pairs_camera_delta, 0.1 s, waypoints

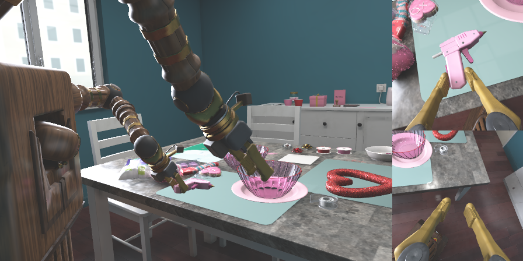R 121 76 594, 61 68 41, 45 12 -88, 30. L -59 195 1043, 47 70 55, 71 7 -70, 30. Camera 1152, -5 -99 -16

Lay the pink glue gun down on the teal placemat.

R: position x=+0 y=+0 z=+0 rotation rx=+0.4 ry=+0.2 rz=+0.1 | L: position x=-1 y=+12 z=+3 rotation rx=+0.2 ry=+0.2 rz=-0.1 grip=-30
